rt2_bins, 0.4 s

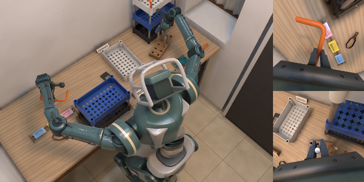R 548 -521 910, 40 28 -87, 58 -81 1, 13. L 591 310 852, -1 -1 -100, -73 68 0, 13. Base. Camera -396 547 2317, 40 -37 -84, -67 -74 1

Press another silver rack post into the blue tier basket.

0 108 190 159 128 128 149 255 128 128 128 128 128 128 255 128 128 128
